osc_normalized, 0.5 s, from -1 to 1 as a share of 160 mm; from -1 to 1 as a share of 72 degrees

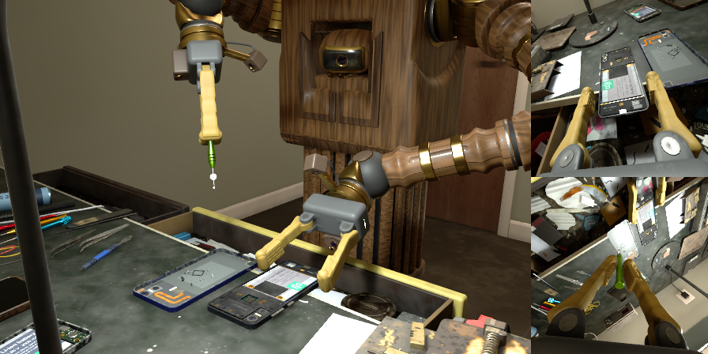R 525 49 166, 25 35 -90, 57 70 43, 8. L 533 212 16, 93 6 -38, 6 -100 -1, 80. Camera 989 571 296, -72 -64 -27, -67 74 0

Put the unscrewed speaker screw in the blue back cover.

[0.081, -0.098, -0.235, 0.220, -0.130, 0.131, 1.00, 0.002, 0.002, 0.025, -0.006, -0.004, 0.001, -0.35]
